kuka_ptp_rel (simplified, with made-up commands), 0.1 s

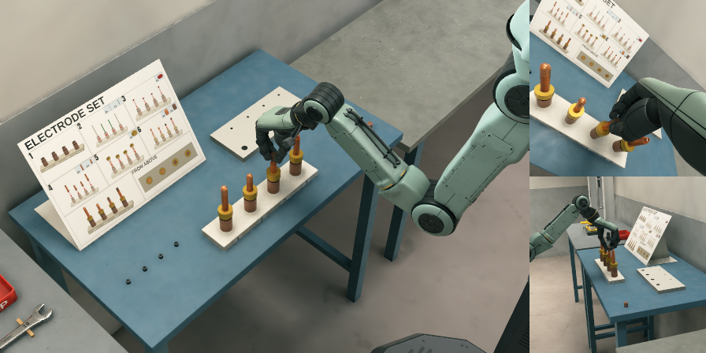R joints -10 8 119 -8 -91 11, 589 76 150, 0 0 -100, 100 -7 0, 6, tips 19 43 149, 31 68 151, 8 70 150, -13 52 67. Torso joints 734. Base. Camera -164 1037 1402, 43 -52 -74, -77 -63 0

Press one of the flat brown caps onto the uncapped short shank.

PTP_REL {A1 0.04, A2 -0.17, A3 -0.13, A4 0.03, A5 0.30, A6 0.01}
GRIP(0.0)
